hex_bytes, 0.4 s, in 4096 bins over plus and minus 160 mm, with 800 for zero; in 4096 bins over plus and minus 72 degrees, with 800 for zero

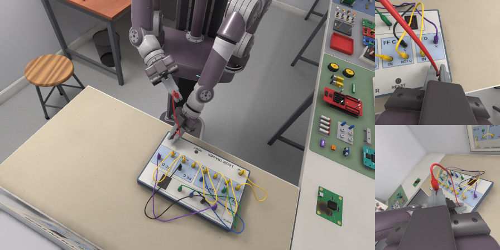R 33 508 439, 56 40 -73, -82 39 -41, 3. L 34 724 413, -41 81 -42, -71 0 70, 12. Base. Camera 806, 10 83 55, 99 -12 0

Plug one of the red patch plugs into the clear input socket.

801805805800800800FFF7FD7FD804800800800FFF800800800
